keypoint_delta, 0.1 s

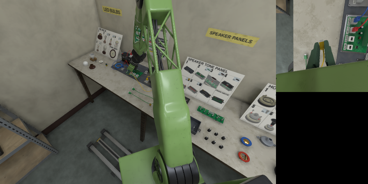R -93 667 843, -42 90 14, 32 0 95, 15. Base. Camera 785, 0 74 68, 100 0 0

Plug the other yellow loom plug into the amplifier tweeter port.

R495485509521507499508507472 B500500500
